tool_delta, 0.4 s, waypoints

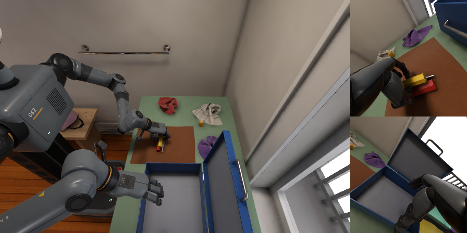R -119 566 177, 0 100 0, 100 0 -5, 96, tips 17 -13 122, 29 106 123, 6 107 125, -18 107 121. L -93 796 520, 1 100 1, -97 1 -25, 7, tips 16 -29 108, 25 -60 108, 6 -45 63, -14 -43 56. Base. Camera 825, -2 76 65, 100 2 0

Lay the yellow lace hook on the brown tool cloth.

R500500500 L501499506499501500493t502493497i500506497m500500500r500500500 B500500500
